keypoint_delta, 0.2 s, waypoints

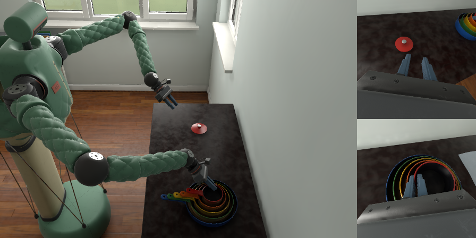R 199 1173 877, 70 64 -32, -16 -30 -94, 7. L -3 1088 1411, 67 65 -36, -48 0 -88, 30. Camera 1267, 1 65 76, 100 -2 0

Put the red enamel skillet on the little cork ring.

R500503500500505510497499491 L500500500500500500500500500
